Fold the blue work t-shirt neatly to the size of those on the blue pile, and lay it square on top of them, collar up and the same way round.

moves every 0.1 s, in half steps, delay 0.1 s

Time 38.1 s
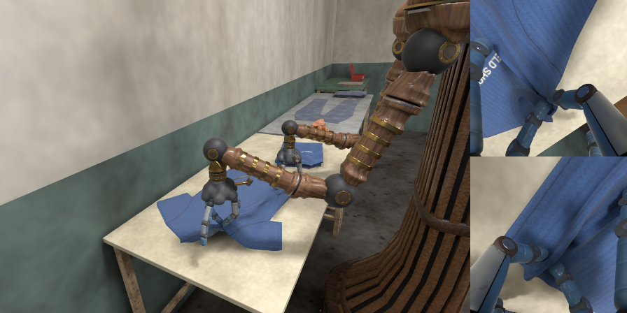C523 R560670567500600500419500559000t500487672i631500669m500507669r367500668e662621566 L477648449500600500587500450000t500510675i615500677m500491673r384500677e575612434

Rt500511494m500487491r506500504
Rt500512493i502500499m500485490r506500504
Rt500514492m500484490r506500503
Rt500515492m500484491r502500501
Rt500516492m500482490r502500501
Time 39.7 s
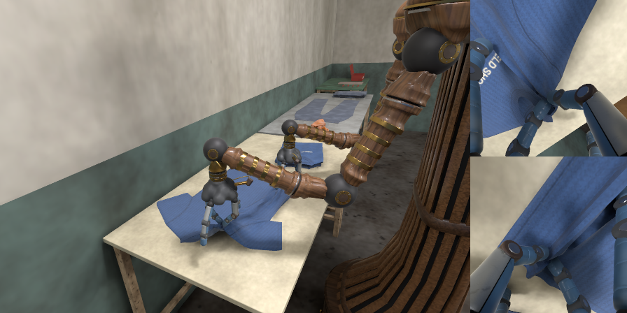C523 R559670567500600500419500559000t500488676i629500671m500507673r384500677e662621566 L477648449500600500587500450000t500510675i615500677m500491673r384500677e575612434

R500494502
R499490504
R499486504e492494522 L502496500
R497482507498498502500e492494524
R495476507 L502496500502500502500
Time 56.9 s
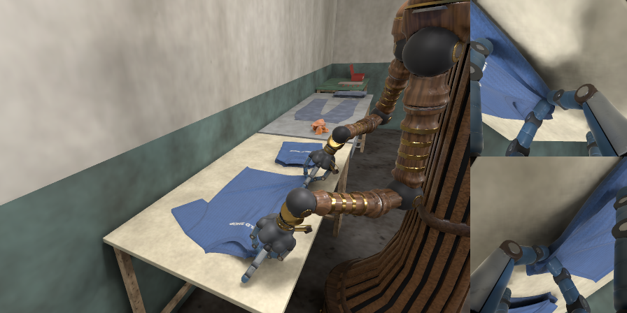C523 R584666555456588518424453545000t500488676i629500671m499507673r384500677e695602609 L510666427463588529577547457000t500510674i615500677m500491674r384500677e632624443

hold
hold
hold
hold
L500500498
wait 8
Rt500516489i502500498m501481486r495500498 Lt500487492i505500498m500520486r495500498
Rt500504496i507500495m501497497r483500491 Lt500499498i517500491m500505496r483500491
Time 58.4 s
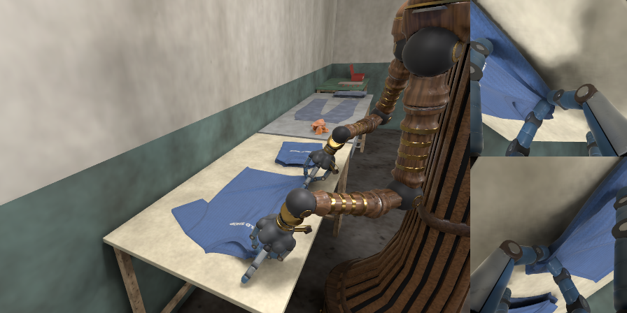C523 R584666555457588518424453545000t500488676i629500671m499507673r383500677e694602609 L510666427463588529577547457000t500510675i616500677m500491674r383500677e632624442

Rt500493502i513500490m501512505r477500486 Lt500510503i519500489m500490503r483500490
Rt500490503i514500488m501516507r482500488 Lt500512504i520500487m500486505r484500489
Rt500489504m501517507r487500490 Lt500512504i517500488m500485506r484500488
Rt500495502i508500493m500508503r491500492 Lt500505502m500493503
Rt500499500i508500493 Lr492500494
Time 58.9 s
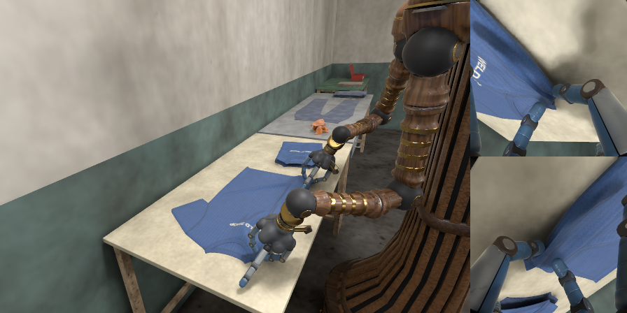C523 R584666555457588518424453545027t500477679i641500662m500523679r357500660e694602609 L510666427463588529577547457027t500524679i645500659m500477679r357500660e632624442

Ri505500496 Lt500499500
Li502500498
Lt500501500m500499500
R504498497t500498500m500501499 L504498497t500502500m500498500
R507496495t500499500m500500499 L507496495t500501500m500499500
R513494491t500496500m500504500 L515494491t500503500m500497500
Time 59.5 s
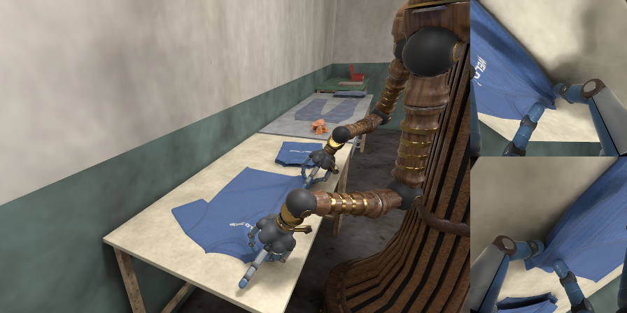C523 R584666555457588518424454545028t500476679i646500658m500523679r354500657e695602609 L510666427463588529577547457029t500524679i644500659m500476679r354500658e632624443

R520492490t500499500m500502500 L522492488t500501500m500499500
R524488487t500495500m500506500 L524488487t500505500m500495500e511498516
R524484485t500499500m500501500e498492511 L524484487t500501500m500499500
R520482488t500494500m500506500e492490514 L520482488500500500500t500505500m500494500
R515480493t500499500m500502500e496494509 L513480491t500501500m500498500
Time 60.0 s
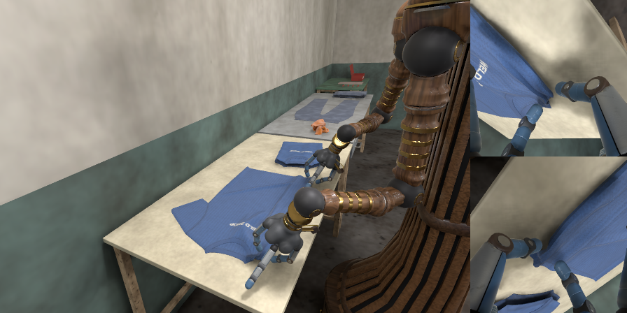C523 R590663552456588518424453545036t500472679i646500658m500528679r354500657e695600612 L516663423462588529577547457036t500528679i644500659m500472679r354500658e635623445

R507478497499500496500t500494500m500507500 L507478497497500496500t500506500m500493500
R502476498498502492500t500499500m500502500 L502474500493500493500t500501500m500499500
R496472499496500489500t500494500m500506500 L496472503492500491500t500506500m500494500
R492470502495500485500t500499500m500501500 L493470503492500489500t500501500m500499500
R489468506497500484500t500494500m500506500 L491468506489500488500t500506500m500493500
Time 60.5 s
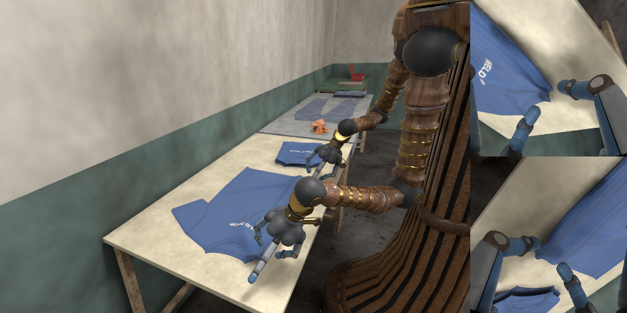C523 R591656551462591516421460546049t500465679i646500658m500534679r354500657e692602610 L517656423467591524580541455049t500534679i644500659m500466679r354500658e631624443

R485464507497502486500t500499500m500502500 L487466507489500488500t500501500m500498500
R482462510497502486500t500494500m500506500 L482462510489500488500t500506500m500494500
R478460512497500484500 L478458512490500490500m500495500
R476460513495500487500m500504500 L476460515492500489500t500504500
R476464513498502488500 L476464515492500489500
